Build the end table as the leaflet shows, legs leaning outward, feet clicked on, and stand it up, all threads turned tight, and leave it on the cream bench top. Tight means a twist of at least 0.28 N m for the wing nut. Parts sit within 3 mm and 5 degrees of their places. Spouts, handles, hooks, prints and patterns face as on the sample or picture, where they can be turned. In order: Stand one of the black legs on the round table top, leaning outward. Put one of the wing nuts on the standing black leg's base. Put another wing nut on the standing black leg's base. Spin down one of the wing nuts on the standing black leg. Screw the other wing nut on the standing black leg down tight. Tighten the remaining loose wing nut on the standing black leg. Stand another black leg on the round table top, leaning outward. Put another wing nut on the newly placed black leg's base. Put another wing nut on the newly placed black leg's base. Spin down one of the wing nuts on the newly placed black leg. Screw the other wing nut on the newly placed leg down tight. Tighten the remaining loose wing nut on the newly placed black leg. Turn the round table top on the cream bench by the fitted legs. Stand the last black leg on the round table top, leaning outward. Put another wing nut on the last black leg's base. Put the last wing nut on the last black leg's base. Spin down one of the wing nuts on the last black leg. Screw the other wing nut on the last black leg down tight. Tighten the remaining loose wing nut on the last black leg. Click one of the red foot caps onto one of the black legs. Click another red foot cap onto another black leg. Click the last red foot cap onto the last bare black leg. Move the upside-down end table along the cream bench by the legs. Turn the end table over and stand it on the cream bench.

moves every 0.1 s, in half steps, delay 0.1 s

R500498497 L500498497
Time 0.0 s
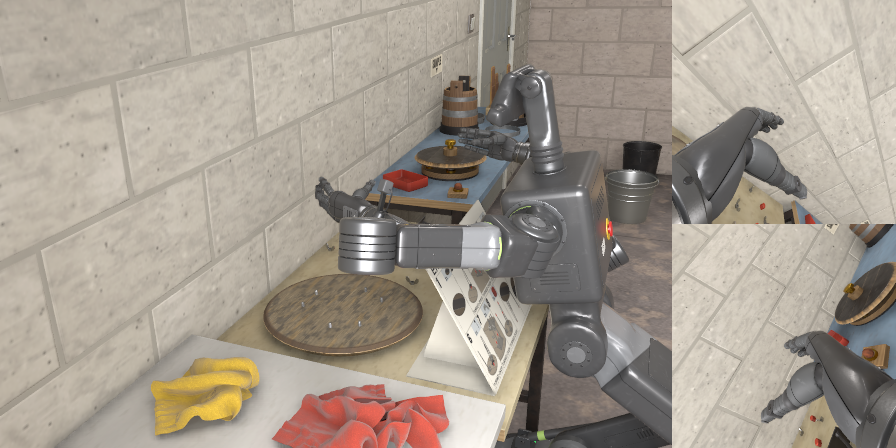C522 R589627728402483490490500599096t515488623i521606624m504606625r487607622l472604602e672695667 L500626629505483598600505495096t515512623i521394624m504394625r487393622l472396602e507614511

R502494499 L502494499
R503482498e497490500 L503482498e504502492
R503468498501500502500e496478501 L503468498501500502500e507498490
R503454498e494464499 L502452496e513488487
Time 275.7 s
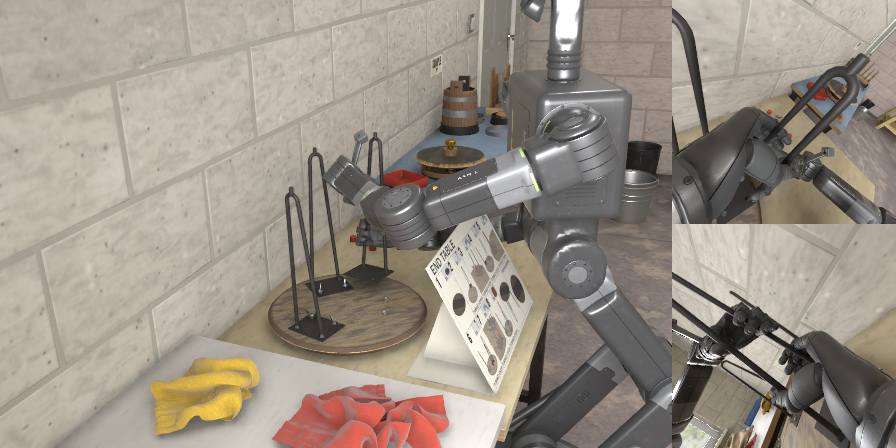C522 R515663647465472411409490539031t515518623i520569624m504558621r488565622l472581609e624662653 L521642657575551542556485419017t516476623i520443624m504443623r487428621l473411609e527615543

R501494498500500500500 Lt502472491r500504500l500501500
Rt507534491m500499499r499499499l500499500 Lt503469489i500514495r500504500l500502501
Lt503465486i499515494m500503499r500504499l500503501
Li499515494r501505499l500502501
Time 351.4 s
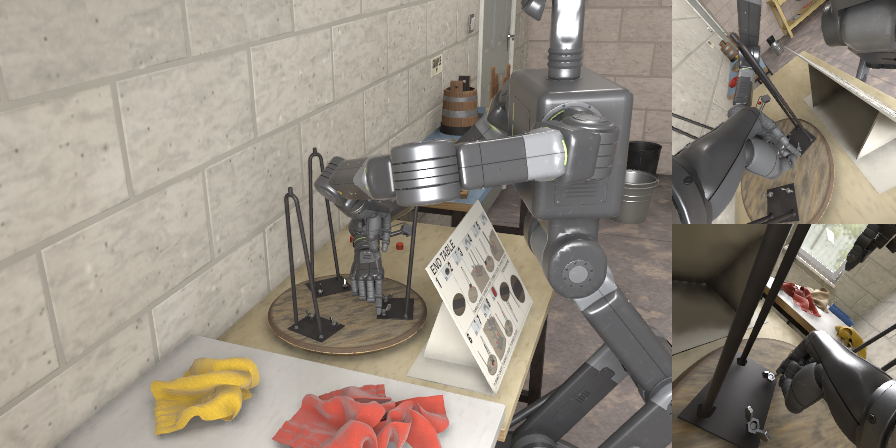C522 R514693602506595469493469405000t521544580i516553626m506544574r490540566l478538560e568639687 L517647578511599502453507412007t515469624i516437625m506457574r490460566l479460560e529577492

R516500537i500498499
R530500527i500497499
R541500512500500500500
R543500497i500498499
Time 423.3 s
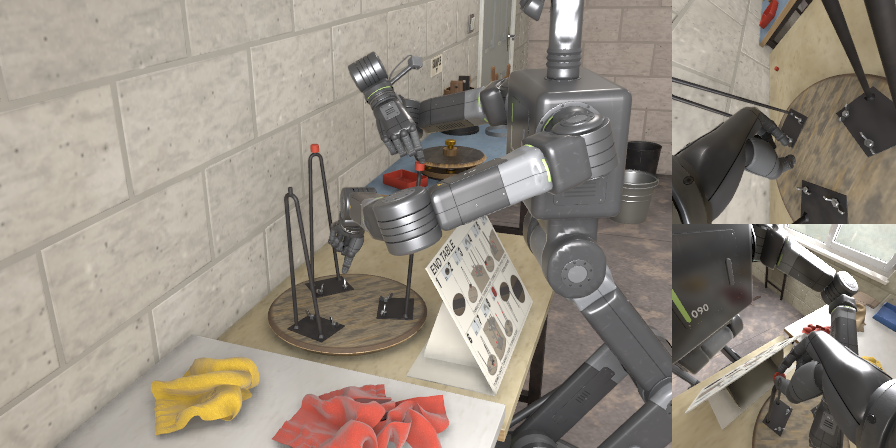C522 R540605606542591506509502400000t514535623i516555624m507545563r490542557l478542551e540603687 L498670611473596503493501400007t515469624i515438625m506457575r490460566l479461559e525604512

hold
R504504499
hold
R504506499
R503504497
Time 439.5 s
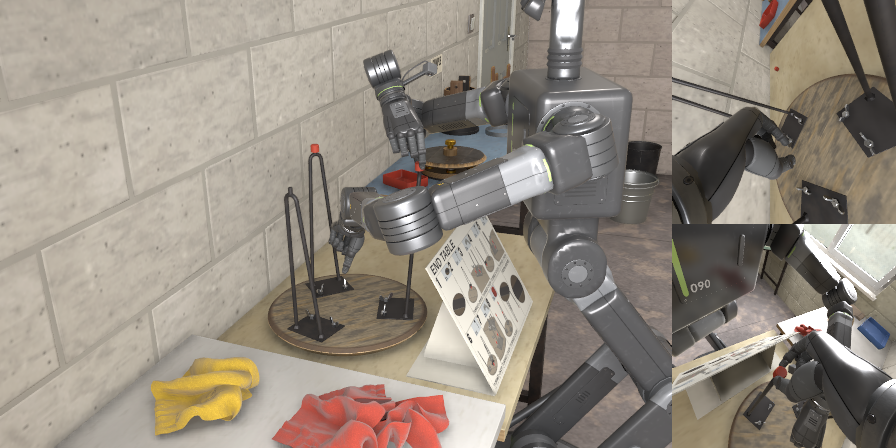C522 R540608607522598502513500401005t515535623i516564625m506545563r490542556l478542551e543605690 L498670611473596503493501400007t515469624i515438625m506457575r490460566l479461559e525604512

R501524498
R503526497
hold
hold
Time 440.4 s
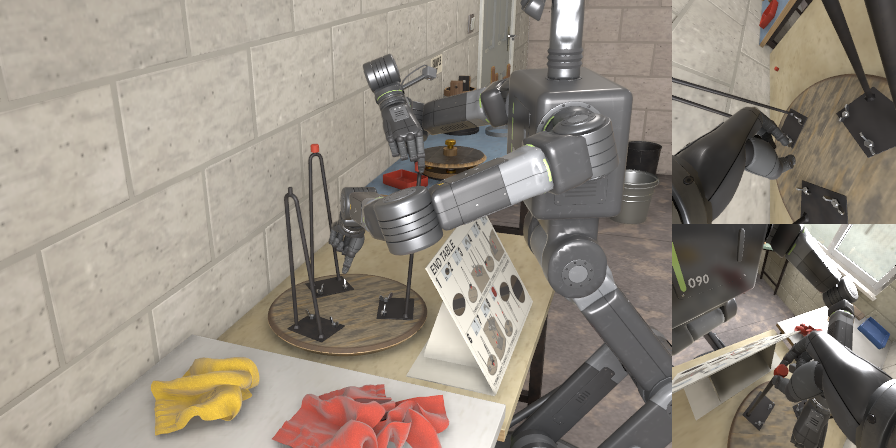C522 R539610607522598502513499401004t517535623i516563624m506545563r490542556l478542551e544606690 L498670611473596503493501400007t515469624i515438625m506457575r490460566l479461559e525604512

R505496496
R505494496
R503492497
hold
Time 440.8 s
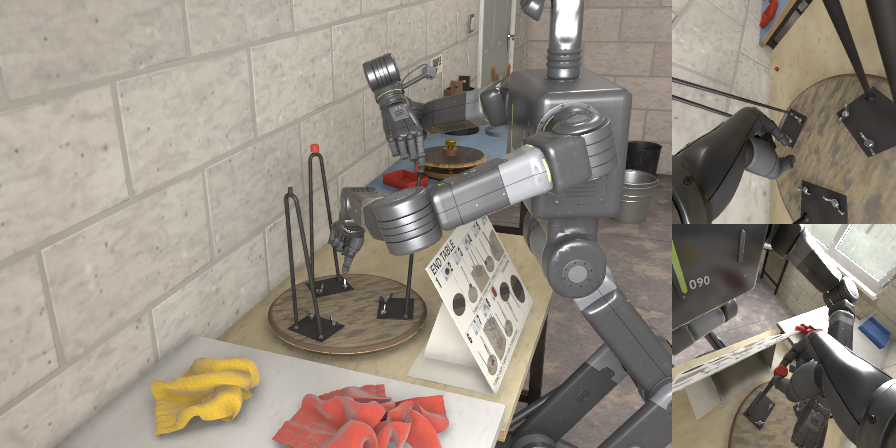C522 R540609608522598503513500401004t516535623i516563625m506545563r490542556l478542551e543605690 L498670611473596503493501400007t515469624i515438625m506457575r490460566l479461559e525604512

hold
R503490497
R503488497
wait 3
R503498497
hold
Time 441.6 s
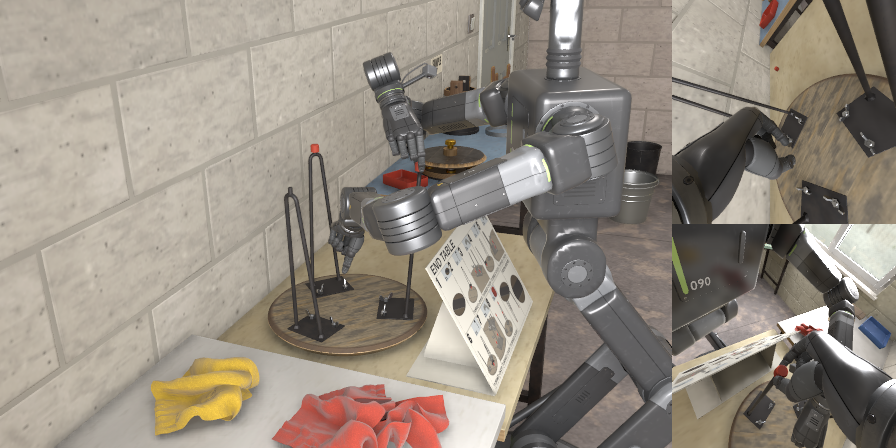C522 R540609608522598503513500401005t515535623i516564625m506545563r490542556l478542551e543605690 L498670611473596503493501400007t515469624i515438625m506457575r490460566l479461559e525604512

hold
hold
R503498497
hold
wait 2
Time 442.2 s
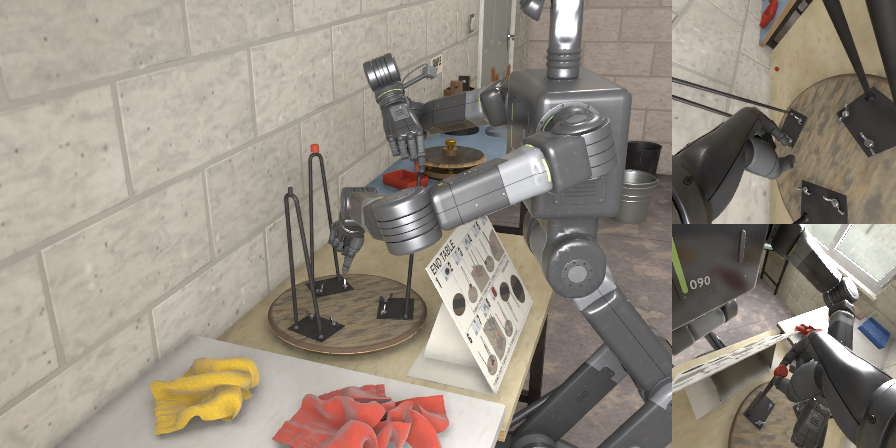C522 R540609608522598503513500401004t516535623i516563625m506545563r490542556l478542551e543605690 L498670611473596503493501400007t515469624i515438625m506457575r490460566l479461559e525604512

hold
R503494497t503520492i503480492
R503490497t499500500i500499500
R503488497t500499500i500501500
Rt501500500i501501500
Rt501500499i500502500
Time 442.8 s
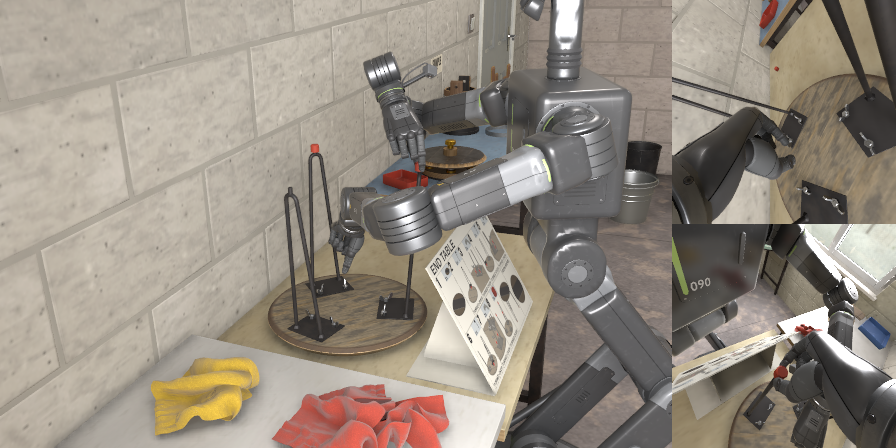C522 R540608607522598503513500401009t515532624i516565625m506545563r490542556l478542551e543605690 L498670611473596503493501400007t515469624i515438625m506457575r490460566l479461559e525604512

Rt501499499i500502500
Rt501491500i500507500m500499504r500500503l500498503
Rt500489500i499505500m500498507r500499504l500499503
Rt500493500m500499507r501497504l501498506
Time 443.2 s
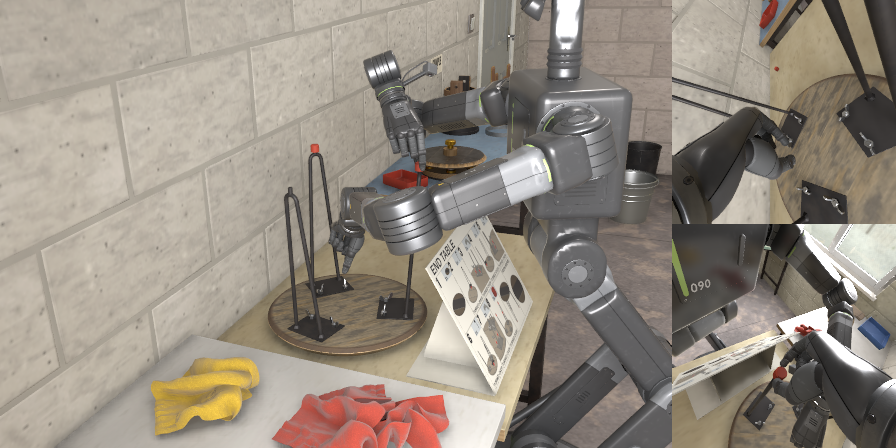C522 R540608607522598503513500401016t516526624i516570625m506544566r490542558l478541552e543605690 L498670611473596503493501400007t515469624i515438625m506457575r490460566l479461559e525604512

Rt500498500i500499500m500500506r500499505l501500503
Ri500499500m500500502r500500504l500500503
Rm500500502r500501503l500500502
R502492499m500500502r500500502
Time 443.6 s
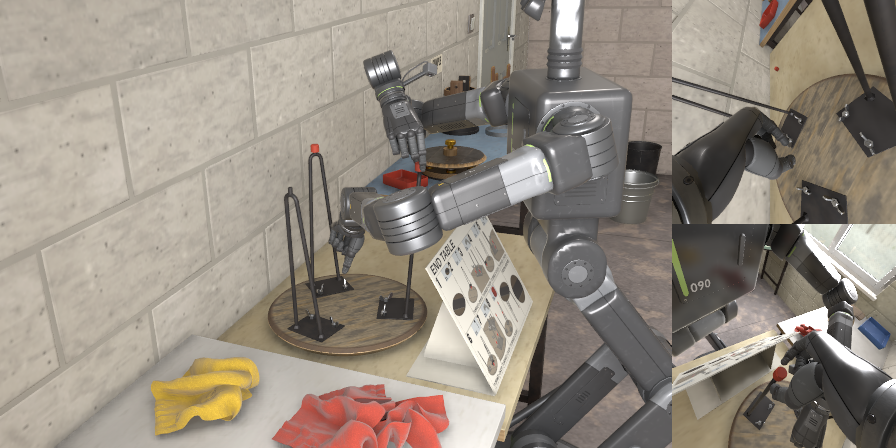C522 R540608607522598503513500401020t515522624i515571625m506543572r490540563l478540557e543605690 L498670611473596503493501400007t515469624i515438625m506457575r490460566l479461559e525604512

R500478500500502500500r500500502
R490460501500508500500l501500501
R476444502498518499500r500500501
R454434506493532498500l500499501
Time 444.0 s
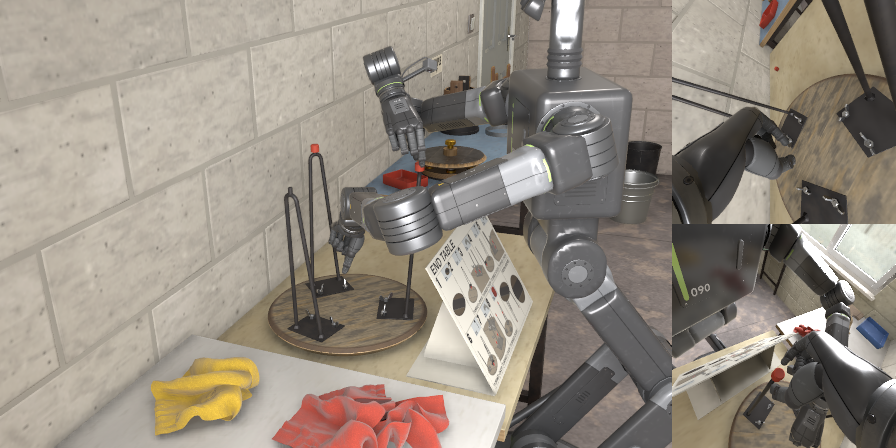C522 R539604608522597502510500401020t515522624i515571625m506543574r490540566l479540559e541601689 L498670611473596503493501400007t515469624i515438625m506457575r490460566l479461559e525604512

R430426511491548498500l500499501
R412426514489558497500
R404426514487564497500
R404428514487566497500
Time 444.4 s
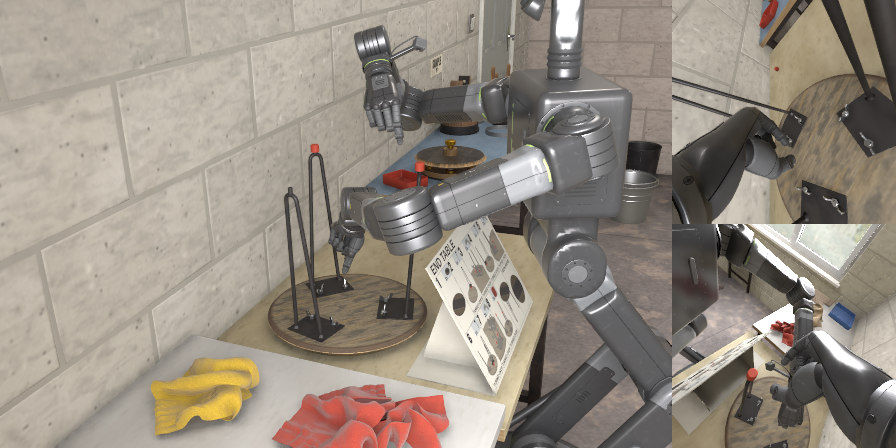C522 R522588610523596486474493404020t515522624i515571625m506543574r490540566l479539560e542594692 L498670611473596503493501400007t515469624i515438625m506457575r490460566l479461559e525604512

R411434514487566497500
R421444522487566499500
R429456530489566499500
R441470541489566499500
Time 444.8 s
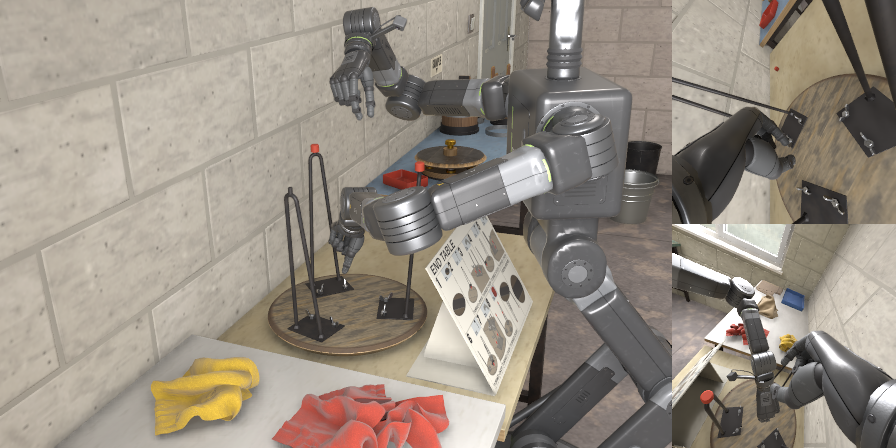C522 R507578613516595472439487422020t515522624i515571625m506543574r490540566l479539560e544588695 L498670611473596503493501400007t515469624i515438625m506457575r490460566l479461559e525604512

R451484549491566498500
R463500560491566498500
R471512568493568498500
R481526576493566496500
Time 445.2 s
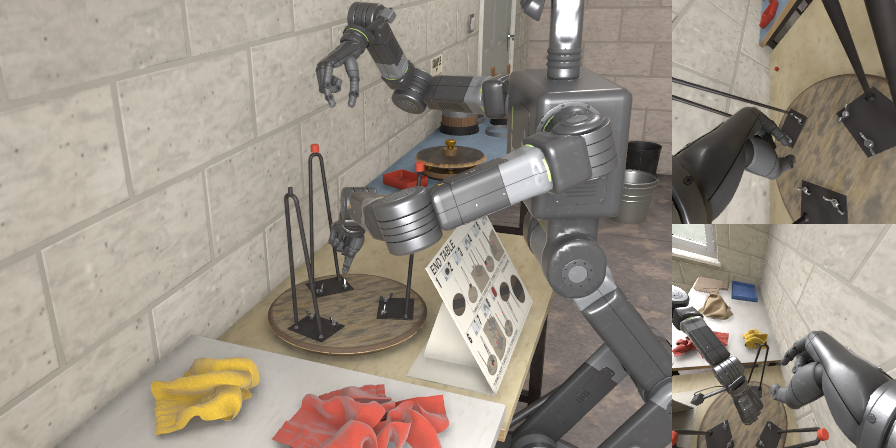C522 R496577624501592461409484461020t515522624i515571625m506543574r490540566l479539560e551587703 L498670611473596503493501400007t515469624i515438625m506457575r490460566l479461559e525604512

R492538583495568495500
R500550591495566497500
R509558595497564497500e588508555
R514564598497562497500e595504553
